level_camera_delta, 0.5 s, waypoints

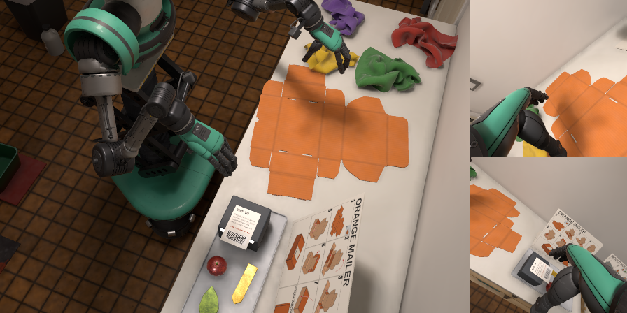R -58 989 627, 0 100 0, 93 0 -36, 96, tips 15 -12 123, 21 106 124, 4 106 125, -13 107 122, -28 104 102. L 270 1034 988, 0 100 0, -93 0 36, 96, tips 15 12 123, 21 -106 124, 4 -106 125, -13 -107 122, -28 -104 102. Base. Camera 2073, 0 84 54, 100 0 0

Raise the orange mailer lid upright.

R655606561501490505500 L533585533501491503500 B500500500
